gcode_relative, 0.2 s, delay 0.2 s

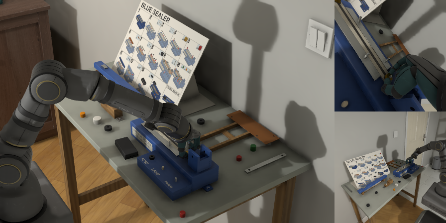R 529 -143 58, 0 0 -100, 96 27 0, 5, tips 15 26 90, 15 49 92, 6 37 57. Base. Camera -208 -1176 1018, 45 71 -54, 84 -54 0

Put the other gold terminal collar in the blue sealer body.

G91 G1 X0.0 Y0.0 Z0.0 A0.0 B0.0 C0.0 S10.3
M100 (thumb) 0.0 -2.0 0.1
M100 (index) -0.1 2.3 0.2
